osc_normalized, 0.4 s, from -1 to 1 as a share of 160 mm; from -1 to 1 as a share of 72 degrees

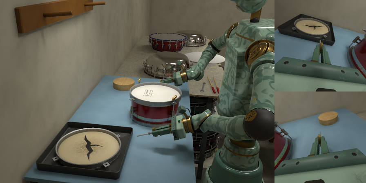R 438 -283 74, 94 0 -35, 0 -100 -1, 7. L 437 292 72, 94 1 -34, 1 -100 0, 7. Base. Camera 394 1237 649, 12 -91 -39, -99 -14 2

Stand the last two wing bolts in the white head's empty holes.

[0.055, -0.001, 0.150, -0.003, 0.309, -0.003, 1.00, 0.062, -0.001, 0.170, 0.000, 0.304, -0.004, 1.00, 0.000, 0.000, 0.000]
